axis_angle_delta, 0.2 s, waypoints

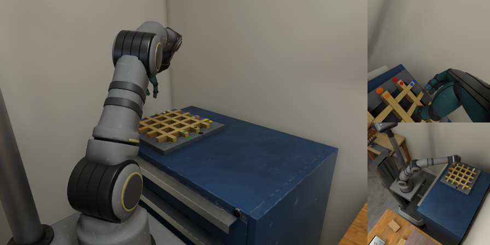R 428 380 153, 0 0 -100, -5 100 0, 36, tips 13 15 104, 17 64 105, 3 64 105. Base. Camera -93 -379 390, 62 70 -36, 74 -68 -3

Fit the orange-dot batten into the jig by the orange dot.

done
